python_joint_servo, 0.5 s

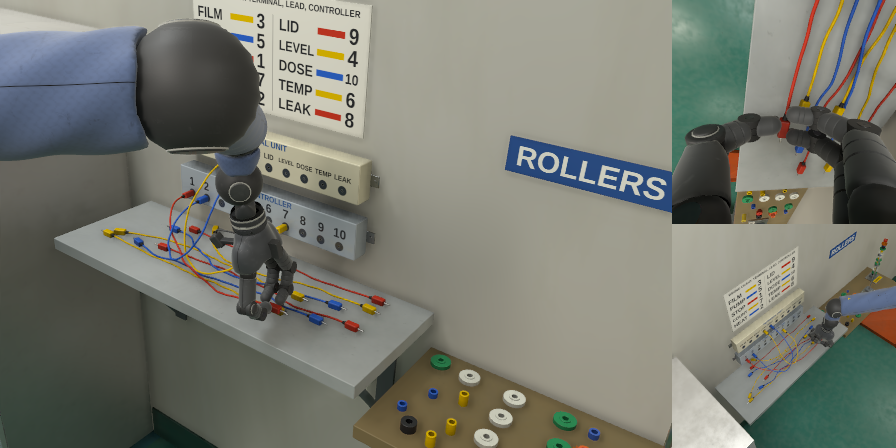R joints 98 45 -118 99 -63 -9 124, 829 -332 35, 21 -5 -98, 92 33 18, 5, tips 0 -15 159, 15 12 159, -15 14 160. Torso joints 722. Base. Camera 162 -1105 697, 66 61 -43, 70 -72 5
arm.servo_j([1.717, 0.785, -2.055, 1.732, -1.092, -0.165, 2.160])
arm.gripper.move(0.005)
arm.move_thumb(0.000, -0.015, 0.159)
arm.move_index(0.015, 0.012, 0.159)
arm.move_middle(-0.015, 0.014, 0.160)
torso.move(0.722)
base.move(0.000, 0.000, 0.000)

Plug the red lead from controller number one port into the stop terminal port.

arm.servo_j([1.820, 0.747, -2.022, 1.792, -1.198, -0.048, 2.019])
arm.gripper.move(0.000)
arm.move_thumb(0.000, -0.003, 0.151)
arm.move_index(0.015, 0.003, 0.155)
arm.move_middle(-0.015, 0.003, 0.154)
torso.move(0.726)
